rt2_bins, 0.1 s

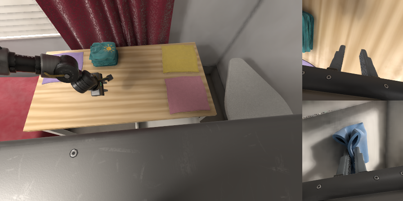R 194 -179 743, 7 64 -76, 0 76 64, 10. L 507 220 961, 41 -10 -91, -91 -2 -40, 33. Base. Camera 109 -6 1616, 40 -4 -91, -9 -100 0

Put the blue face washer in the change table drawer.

0 128 128 124 128 128 128 243 128 128 128 128 128 128 178 128 128 128
